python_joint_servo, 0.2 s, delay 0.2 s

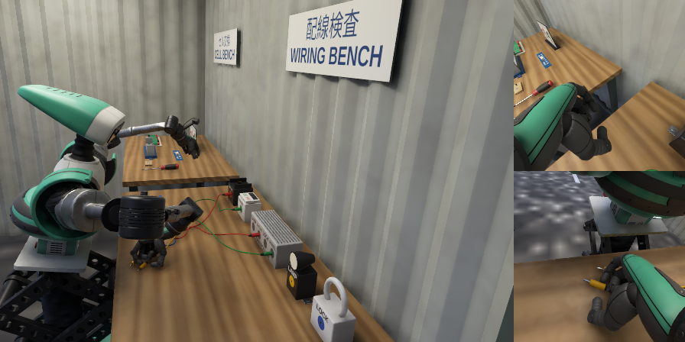R joints 127 56 -126 128 -48 88 101, 251 -201 1, -23 -37 -90, -83 55 -1, 15, tips 17 26 106, 17 68 108, 7 44 74, -10 40 66, -21 39 60. L joints 150 85 -118 121 -119 92 -70, 513 406 172, 40 -15 -90, -34 -94 0, 15, tips 17 -26 107, 17 -68 108, 6 -44 74, -10 -40 66, -21 -39 59. Torso joints 176. Base. Camera 242 -1192 625, 32 90 -30, 95 -32 5
right.servo_j([2.208, 0.972, -2.202, 2.229, -0.839, 1.528, 1.768])
right.gripper.move(0.015)
right.move_thumb(0.017, 0.026, 0.106)
right.move_index(0.017, 0.068, 0.108)
right.move_middle(0.007, 0.044, 0.074)
right.move_ring(-0.010, 0.040, 0.066)
right.move_little(-0.021, 0.039, 0.060)
left.servo_j([2.615, 1.477, -2.067, 2.117, -2.076, 1.607, -1.223])
left.gripper.move(0.015)
left.move_thumb(0.017, -0.026, 0.107)
left.move_index(0.017, -0.068, 0.108)
left.move_middle(0.006, -0.044, 0.074)
left.move_ring(-0.010, -0.040, 0.066)
left.move_little(-0.021, -0.039, 0.059)
torso.move(0.176)
base.move(0.000, 0.000, 0.000)

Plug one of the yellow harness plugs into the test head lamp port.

right.servo_j([2.196, 0.968, -2.207, 2.224, -0.852, 1.518, 1.762])
right.gripper.move(0.014)
right.move_index(0.017, 0.067, 0.107)
right.move_ring(-0.010, 0.040, 0.065)
right.move_little(-0.021, 0.039, 0.059)
left.servo_j([2.615, 1.476, -2.067, 2.116, -2.076, 1.606, -1.223])
left.move_middle(0.006, -0.044, 0.073)
